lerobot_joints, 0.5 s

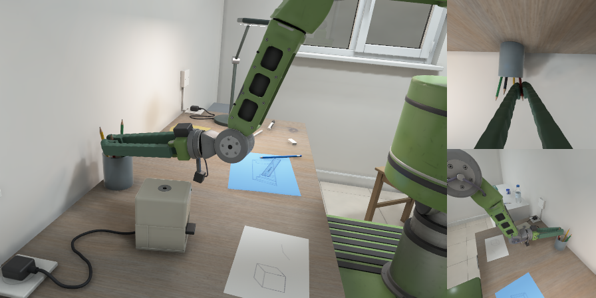R joints 77 82 80 23 -62 -18, 165 -872 133, -12 -97 -20, 98 -8 -19, 3. Torso joints 93. Camera 850 -493 438, -92 -13 -37, -17 98 8
{"j1.pos": 76.7, "j2.pos": 81.9, "j3.pos": 79.7, "j4.pos": 22.6, "j5.pos": -61.6, "j6.pos": -18.4, "grip.pos": 2, "t1.pos": 93.1}

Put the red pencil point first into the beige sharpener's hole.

{"j1.pos": 75.4, "j2.pos": 70.1, "j3.pos": 89.6, "j4.pos": 24.8, "j5.pos": -59.7, "j6.pos": -19.2, "grip.pos": 0, "t1.pos": 93.2}
